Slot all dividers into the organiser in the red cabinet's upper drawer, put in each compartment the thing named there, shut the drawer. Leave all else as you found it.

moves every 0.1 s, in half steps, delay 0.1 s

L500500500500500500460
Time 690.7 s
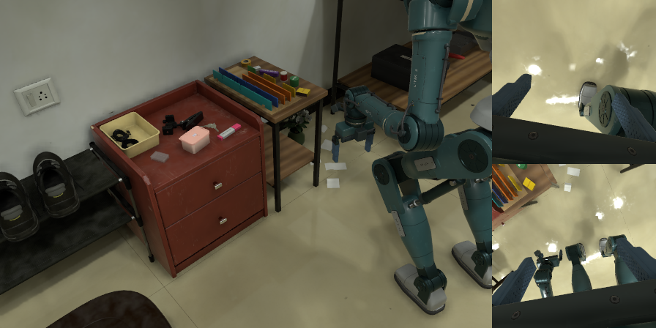C540 R594605600500600500593500538110e669561601 L570728530499600500593501538110e592657460

R507508511 L490492494502500501460
R516520527 L473480485505498503460
R529536544 L448464471507498504500
R537546558 L429452459512496505500
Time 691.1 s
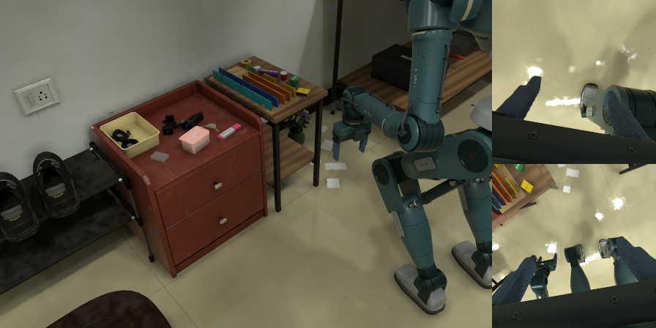C540 R596608604499600500593501538110e670562602 L566725528498600503592501539082e591656458

R544554569 L418442452514496506500
R547558572 L414440451515496508500
R548558576 L412438451517496508500
R548558576 L414438449517496508500
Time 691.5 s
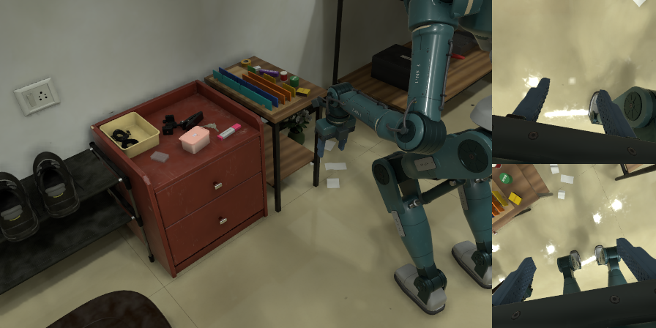C540 R605619619499600500593501538110e679569608 L548713518493599513591501541064e586647445

R548558576 L414438449515496508500e490454457
R548560576 L412438449514496506500e494458464
R548560576 L412438449514496506500
R545558575 L412438449515496508500e503476481
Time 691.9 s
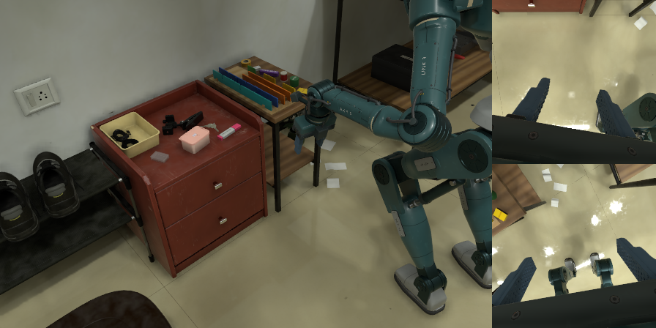C540 R615632636499600500593501538110e687576612 L530699507488596524590501543064e583636435

R545556573 L416440450517496508500e511496493
R544552569 L421442453516496506500e508512506
R537544558501502498500 L434452462512496505500e501516512
R526534543 L451466472507496504500e494508508
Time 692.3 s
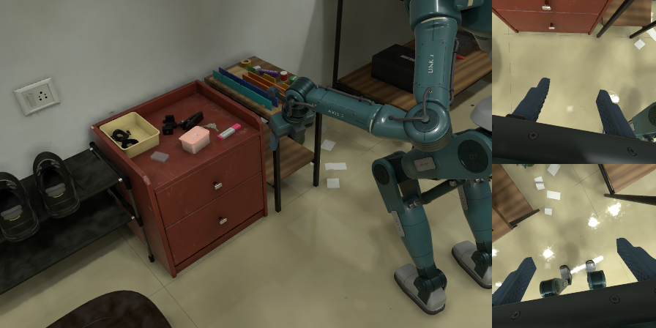C540 R624643649499600500593501538110e690584613 L514687498483592534589500545064e584634433

R515520525500500500500 L472482483505498503500
hold
L498498501
hold
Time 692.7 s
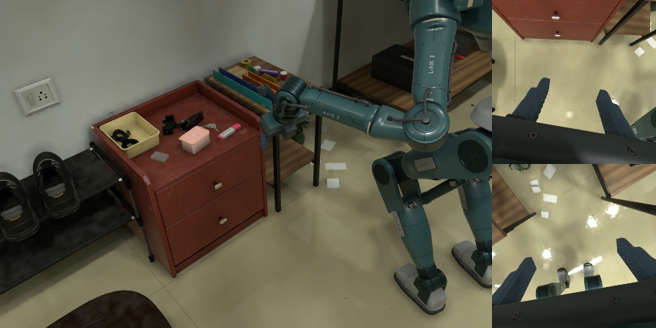C540 R628648656500600500593500537110e690586613 L507682494480590538588500547064e583635434

L500500500
hold
B501500500
B507501503
B517503507
B529505512
